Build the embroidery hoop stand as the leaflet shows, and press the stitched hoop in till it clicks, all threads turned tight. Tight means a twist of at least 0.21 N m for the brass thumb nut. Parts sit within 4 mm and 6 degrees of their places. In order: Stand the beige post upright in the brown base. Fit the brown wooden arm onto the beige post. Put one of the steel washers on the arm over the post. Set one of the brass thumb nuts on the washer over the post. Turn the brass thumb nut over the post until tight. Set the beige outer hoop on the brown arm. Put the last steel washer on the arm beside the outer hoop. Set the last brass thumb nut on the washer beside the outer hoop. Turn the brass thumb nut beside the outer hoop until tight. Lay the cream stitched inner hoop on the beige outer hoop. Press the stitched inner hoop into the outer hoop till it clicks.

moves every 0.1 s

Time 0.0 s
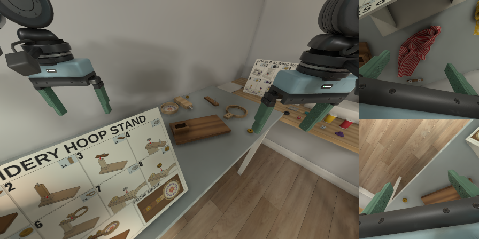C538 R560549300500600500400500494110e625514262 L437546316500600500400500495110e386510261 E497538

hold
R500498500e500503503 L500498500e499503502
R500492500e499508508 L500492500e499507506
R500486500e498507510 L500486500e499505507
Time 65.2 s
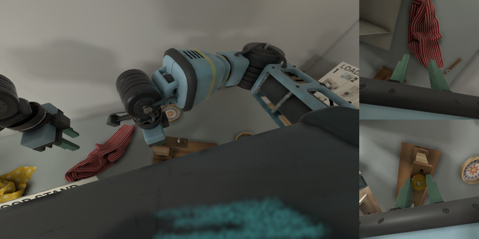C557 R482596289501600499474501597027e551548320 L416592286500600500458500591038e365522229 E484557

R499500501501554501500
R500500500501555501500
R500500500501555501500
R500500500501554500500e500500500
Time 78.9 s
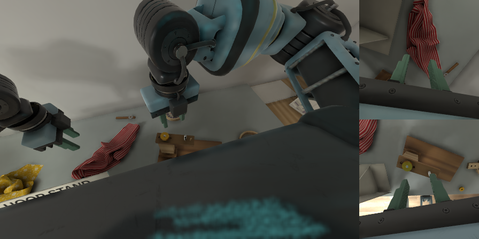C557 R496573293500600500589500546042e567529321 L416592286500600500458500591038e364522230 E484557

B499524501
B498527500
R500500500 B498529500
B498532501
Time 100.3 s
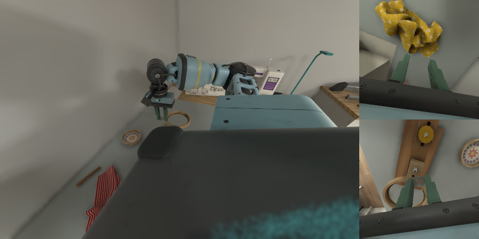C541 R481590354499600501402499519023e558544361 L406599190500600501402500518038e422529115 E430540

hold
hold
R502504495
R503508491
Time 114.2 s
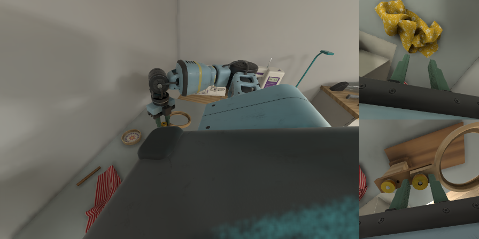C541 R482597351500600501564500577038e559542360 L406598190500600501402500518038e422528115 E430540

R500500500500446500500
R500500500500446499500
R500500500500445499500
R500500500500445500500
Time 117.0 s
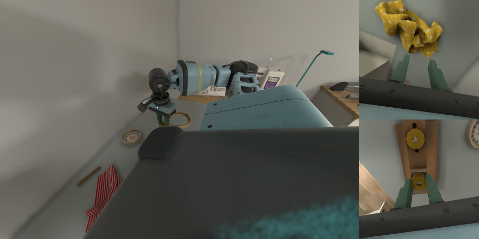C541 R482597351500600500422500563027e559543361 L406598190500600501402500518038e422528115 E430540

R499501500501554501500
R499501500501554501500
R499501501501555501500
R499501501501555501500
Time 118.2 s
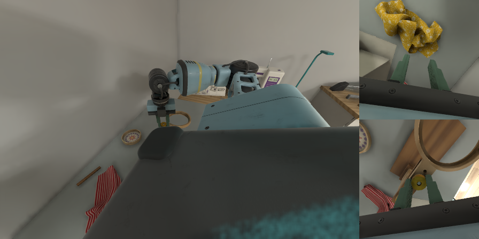C541 R482597351500600500600500502027e559542360 L406598190500600501402500518038e422528115 E430540

R500501501501550500500
R500500500501532500500
hold
hold
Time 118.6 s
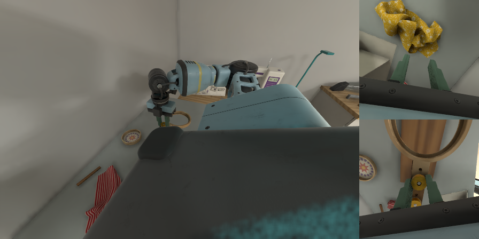C541 R482597351500600501593500464027e559542361 L406598190500600501402500518038e422528115 E430540

hold
R500500500500478500511
R500500500500455500500
R500500500500446500500
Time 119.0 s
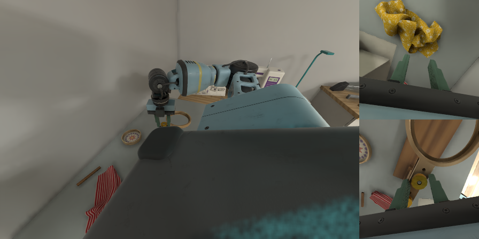C541 R482597351500600501600500506038e559542360 L406598190500600501402500518038e422528115 E430540

R500500500500445500500
R500500500500446500500
R500500500500446499500
R500500500500446499500
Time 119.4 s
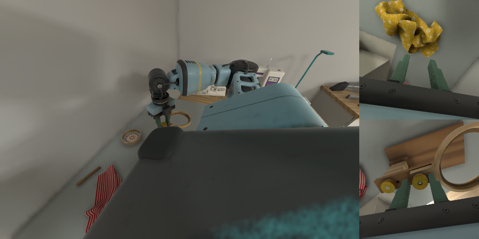C541 R482597351500600501564499577038e559542360 L406598190500600501402500518038e422528115 E430540

R500500501500446500500e500504501
R500500501500445500500
R499500500500445500500
R500501499500446499500
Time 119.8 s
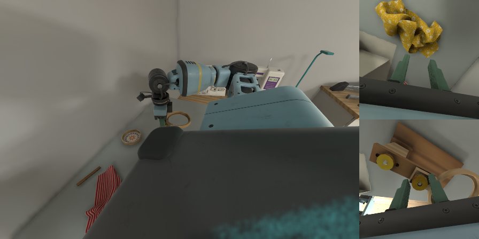C541 R482598351500600501488499599038e559543361 L406598190500600501402500518038e422528115 E430540

R500500500500446500500
R500500500500445500500
R500500500500445499500
R500500500500445499500
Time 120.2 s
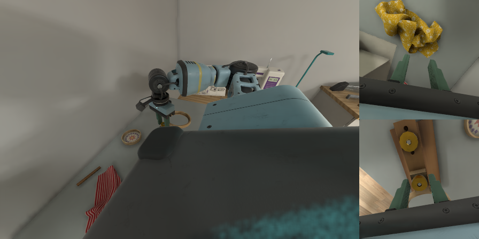C541 R482597351500600501420499559038e559543361 L406598190500600501402500518038e422528115 E430540

R500500500500446500500
R500500500500446500500
R500500500500445499500
R500500500500446499500
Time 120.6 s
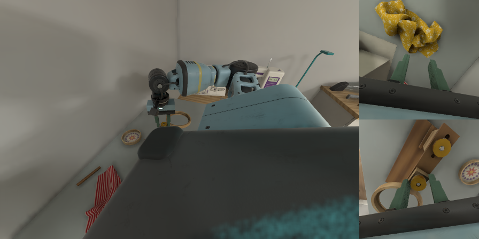C541 R482597351500600501402500482038e559542361 L406598190500600501402500518038e422528115 E430540

R500500500500446499500
R500500500500445500500
R500500500500445500500
R500500500500446499500
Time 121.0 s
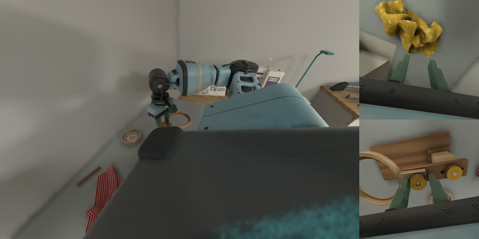C541 R482597351500600501445500416038e559542360 L406598190500600501402500518038e422528115 E430540

R500500500500453499476
R500500500500490500500e500504501
R500500500500532500500
R500500500500551501500
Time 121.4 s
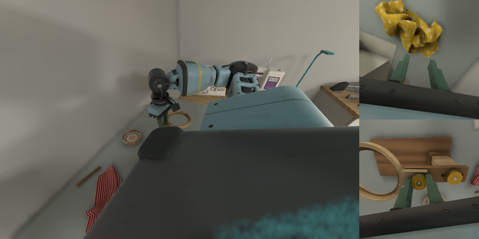C541 R482597351500600500442501419027e559543361 L406598190500600501402500518038e422528115 E430540

R500500500500554501500
R500500500500555501500
R500501500500555500500
R500501500501554500500
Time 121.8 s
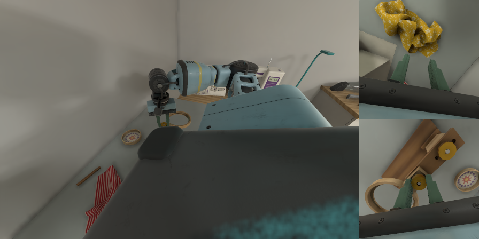C541 R482597351500600500401500486027e559542360 L406598190500600501402500518038e422528115 E430540

R500501500501554501500
R500501501501555501500
R499501501500554501500
R499501500500555501500
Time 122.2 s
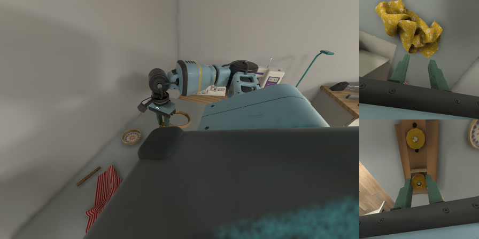C541 R482597351500600500422500563027e559542361 L406598190500600501402500518038e422528115 E430540

R499500500501555501500
R499500500501554501500
R499501500501554501500
R500501501501554501500e502503501
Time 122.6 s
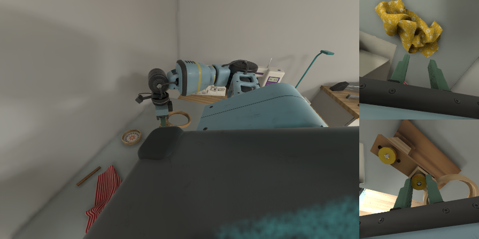C541 R482597350501600500492500600027e558542361 L406598190500600501402500518038e422528115 E430540

R500501501501555501500
R499501501502555501500
R500501501502555501500
R500501501501555500500
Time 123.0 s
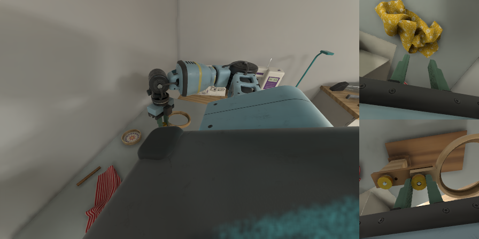C541 R482598351500600500567500574027e559543361 L406598190500600501402500518038e422528115 E430540

R500501501501554500500
R500500500501554500500
R500500500501555500500
R500500501501555500500
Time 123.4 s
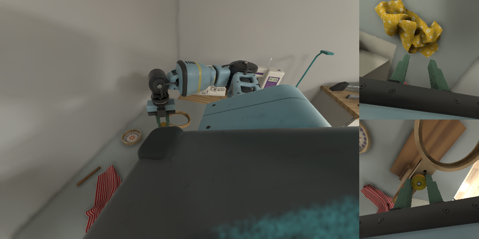C541 R482598351500600500600500502027e559542361 L406598190500600501402500518038e422528115 E430540

R500500501501551501500
R500500500501532501500
R500500500500511500500
R499500500500502500500
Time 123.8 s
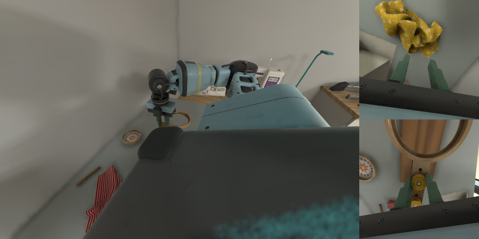C541 R482598351500600500593500464027e559542361 L406598190500600501402500518038e422528115 E430540

hold
R500500500
R500500500500496501511
R500500500500477500500
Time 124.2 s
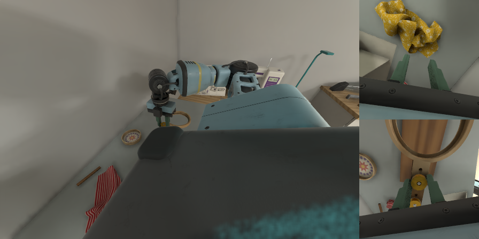C541 R482598351500600501595500470037e559542361 L406598190500600501402500518038e422528115 E430540

R500500500500457500500
R500500500500447500500
R500500500500446500500
R500500500500446499500
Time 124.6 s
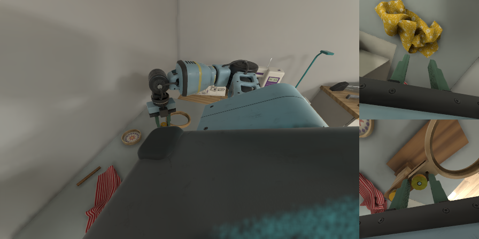C541 R482598351500600501589500545038e559542360 L406598190500600501402500518038e422528115 E430540

R500500500500445499500e500502501
R500500500500445500500
R500500500500446500500
R500500500500446500500
